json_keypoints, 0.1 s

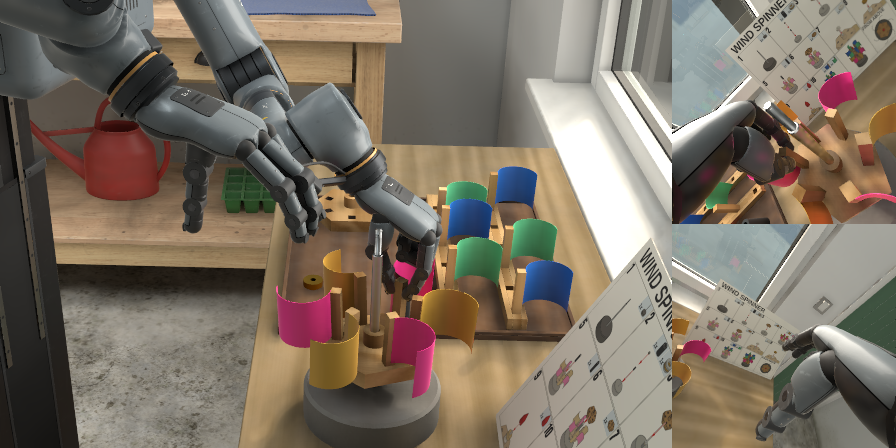R 465 -294 379, 22 1 -98, 97 6 22, 96, tips 17 -13 122, 29 106 123, 6 107 125, -18 107 121. L 530 -10 163, -1 -1 -100, -99 -11 1, 0, tips 17 -35 123, 24 -56 125, 6 -45 64, -14 -43 56. Base. Camera 828 -1047 812, -31 83 -47, 93 36 2
{"right": {"points": [439.2, -295.7, 496.0, 409.0, -297.8, 366.3, 521.9, -290.8, 391.7], "thumb": [16.9, -12.7, 121.9], "index": [29.1, 106.0, 123.5], "middle": [5.6, 107.0, 124.6], "ring": [-18.0, 106.8, 121.1]}, "left": {"points": [531.5, -8.6, 283.3, 520.5, -11.2, 163.4, 540.3, -9.0, 163.2], "thumb": [16.5, -34.9, 123.0], "index": [24.3, -56.1, 124.6], "middle": [5.6, -44.9, 63.6], "ring": [-13.5, -42.5, 56.4]}, "base": [0.0, 0.0, 0.000]}

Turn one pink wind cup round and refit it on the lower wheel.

{"right": {"points": [439.2, -295.8, 495.8, 408.9, -298.0, 366.0, 521.9, -290.9, 391.4], "thumb": [16.8, -12.7, 121.9], "index": [29.1, 105.9, 123.5]}, "left": {"points": [531.6, -8.9, 279.2, 520.5, -11.2, 159.3, 540.4, -9.3, 159.1], "thumb": [20.8, -52.1, 116.8], "index": [23.3, -38.8, 116.6], "ring": [-13.4, -42.6, 56.3]}, "base": [-0.1, 0.1, 0.000]}
